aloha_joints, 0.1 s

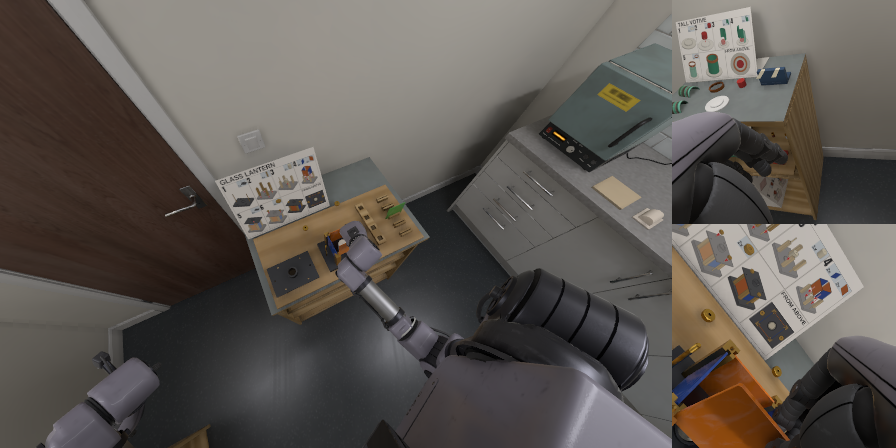R joints -14 -5 111 -31 -64 15, 387 -329 1061, -5 -29 -96, 95 -30 4, 0, tips 15 39 124, 21 52 126, 5 52 125, -12 43 56, -28 41 50. L joints 11 19 113 161 112 -82, 479 360 1159, 34 0 -94, 19 -98 7, 96, tips 15 12 123, 26 -105 124, 5 -106 125, -16 -106 122, -40 -102 103. Torso joints 728. Base. Camera 204 -47 1822, 32 -34 -88, -73 -69 0
[0.190, 0.329, 1.977, 2.813, 1.954, -1.438, 1.00, 0.015, 0.012, 0.123, 0.026, -0.105, 0.124, 0.005, -0.106, 0.125, -0.016, -0.106, 0.122, -0.040, -0.102, 0.103, -0.236, -0.091, 1.940, -0.546, -1.114, 0.259, 0.00, 0.015, 0.039, 0.124, 0.021, 0.052, 0.126, 0.005, 0.052, 0.125, -0.012, 0.043, 0.056, -0.028, 0.041, 0.050, 0.728, 0.000, 0.000, 0.000]

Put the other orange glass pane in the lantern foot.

[0.189, 0.329, 1.977, 2.813, 1.955, -1.438, 1.00, 0.015, 0.012, 0.123, 0.026, -0.105, 0.124, 0.005, -0.106, 0.125, -0.016, -0.106, 0.122, -0.040, -0.102, 0.103, -0.241, -0.087, 1.907, -0.552, -1.082, 0.283, 0.00, 0.018, 0.062, 0.114, 0.020, 0.038, 0.120, 0.005, 0.043, 0.120, -0.012, 0.042, 0.056, -0.028, 0.041, 0.050, 0.728, 0.000, 0.000, 0.000]
